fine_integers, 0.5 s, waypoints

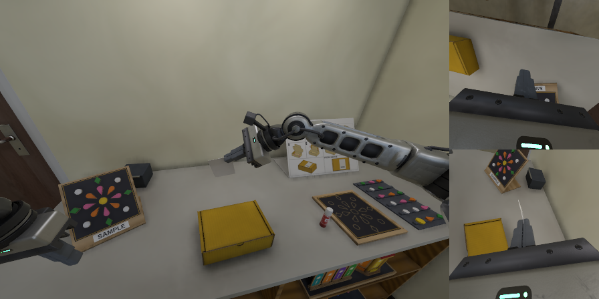R 500 -171 1043, 50 63 -59, 85 -23 47, 0. L 389 213 941, 9 -23 -97, 21 96 -21, 0. Base. Camera 126 -30 1283, 84 -29 -47, -32 -95 0
49954,-17094,104253,-19432,-18672,-13507,5,38873,21305,94099,3057,29949,-3343,0,0,0,0

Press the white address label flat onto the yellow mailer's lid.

49953,-17080,104256,-19434,-18677,-13499,0,38860,21313,94113,3055,29941,-3327,0,-2,-1,-2294
